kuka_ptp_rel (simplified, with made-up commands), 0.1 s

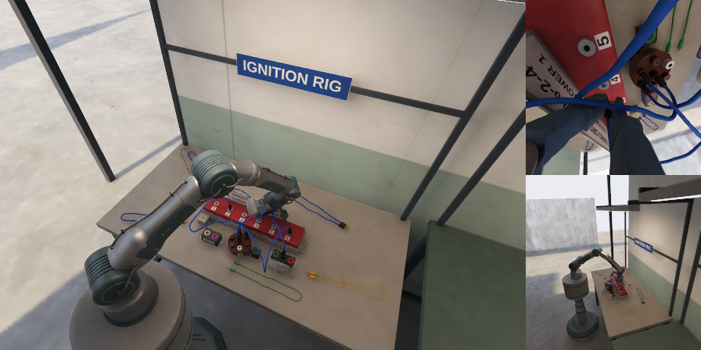R joints 52 53 83 25 66 -102, 457 -387 148, 12 48 -87, -60 74 32, 11. Torso joints 266. Base. Camera -305 -443 1179, 70 4 -71, 7 -100 2

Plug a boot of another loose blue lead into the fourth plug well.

PTP_REL {A1 0.51, A2 1.17, A3 -0.45, A4 0.77, A5 0.20, A6 -1.18}
GRIP(0.3)
